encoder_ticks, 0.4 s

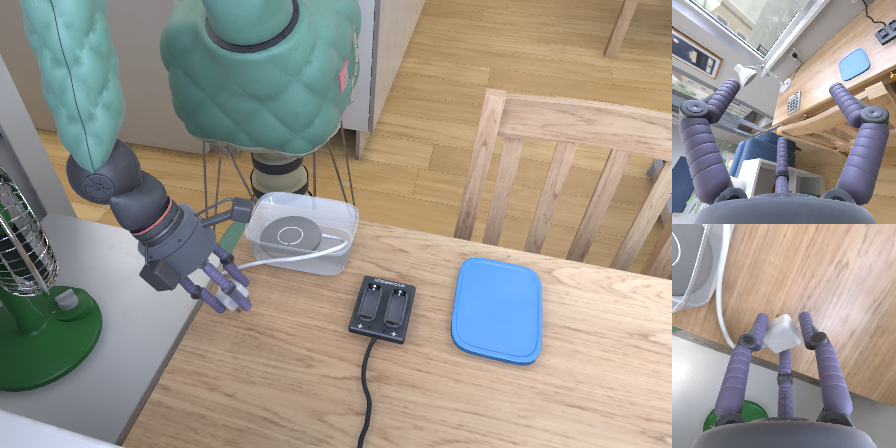R joints 89 20 23 107 66 32 -32, 159 -563 44, 48 9 -87, 77 -52 37, 42. L joints 10 18 29 102 84 66 5, 525 19 361, 29 -95 -7, -89 -24 -38, 102. Torso joints 252. Camera 417 -962 631, -19 69 -70, 96 27 0
3057,2281,2312,3263,2793,2409,1688,42,2163,2249,2374,3214,3006,2801,2110,102,252

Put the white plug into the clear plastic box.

3051,2239,2300,3299,2772,2419,1720,2,2163,2249,2374,3214,3006,2801,2110,102,252
